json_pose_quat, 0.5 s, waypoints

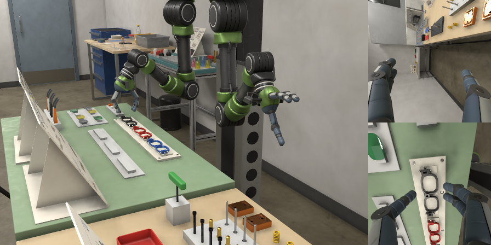R 393 -141 951, -1 1 -100, -100 -1 1, 53, tips 0 -35 145, 12 35 146, -12 35 146. L 162 691 1087, 17 94 -31, -5 -31 -95, 126, tips 0 75 145, 12 -74 147, -12 -74 147. Base. Camera 887 1573 1429, -40 -87 -30, -91 42 -2
{"right": {"position": [0.393, -0.141, 0.951], "rotation": [0.001, -0.711, 0.703, 0.005], "gripper": 0.053, "thumb": [0.000, -0.035, 0.145], "index": [0.012, 0.035, 0.146], "middle": [-0.012, 0.035, 0.146]}, "left": {"position": [0.162, 0.691, 1.087], "rotation": [0.585, -0.807, 0.071, -0.051], "gripper": 0.126, "thumb": [0.000, 0.075, 0.145], "index": [0.012, -0.074, 0.147], "middle": [-0.012, -0.074, 0.147]}, "base": [0.000, 0.000, 0.000]}

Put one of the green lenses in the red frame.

{"right": {"position": [0.392, -0.140, 0.953], "rotation": [0.000, -0.711, 0.703, 0.006], "gripper": 0.054, "index": [0.012, 0.034, 0.146], "middle": [-0.012, 0.034, 0.146]}, "left": {"position": [0.162, 0.693, 1.085]}, "base": [0.000, -0.008, 0.000]}
